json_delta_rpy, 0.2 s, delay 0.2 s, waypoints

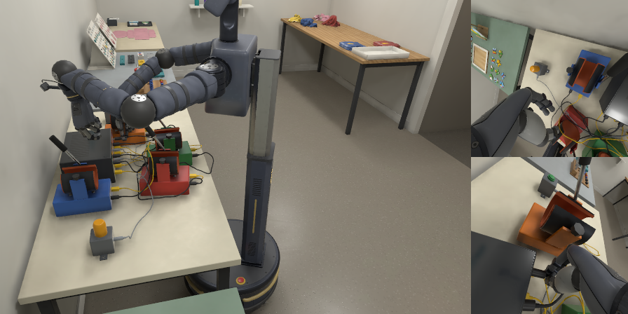R 554 -7 888, -2 27 -96, 15 -95 -27, 0, tips 9 42 124, 19 54 126, 3 53 126, -10 40 59, -21 40 53. L 439 370 1134, -24 -62 -74, 14 -78 61, 29, tips 15 -25 124, 23 -68 126, 6 -69 125, -10 -40 66, -22 -39 59. Base. Camera -210 1381 1711, 13 -84 -52, -98 -17 4

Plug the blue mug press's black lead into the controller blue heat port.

{"right": {"position": {"x": -0.6, "y": 1.3, "z": 1.9}, "rotation": {"roll": 0.3, "pitch": -0.6, "yaw": 0.3}, "thumb": {"thumb_x": 7.0, "thumb_y": 7.0, "thumb_z": -3.0}, "index": {"index_x": 3.0, "index_y": -8.0, "index_z": -3.0}, "middle": {"middle_x": 2.0, "middle_y": -2.0, "middle_z": -3.0}, "ring": {"ring_x": 0.1, "ring_y": 0.7, "ring_z": 1.4}, "little": {"little_x": 0.7, "little_y": -0.2, "little_z": 0.4}}, "left": {"position": {"x": 1.8, "y": 1.3, "z": -1.1}, "rotation": {"roll": -0.1, "pitch": 0.1, "yaw": 0.0}, "thumb": {"thumb_x": -0.7, "thumb_y": 0.7, "thumb_z": 0.0}, "index": {"index_x": 0.0, "index_y": -0.9, "index_z": 0.0}, "middle": {"middle_x": 0.0, "middle_y": -0.1, "middle_z": 0.0}, "ring": {"ring_x": 0.0, "ring_y": 0.0, "ring_z": 0.1}, "little": {"little_x": 0.6, "little_y": 0.2, "little_z": -0.8}}, "base": {"forward": -0.1, "left": 0.0, "turn_left": 0.0}}
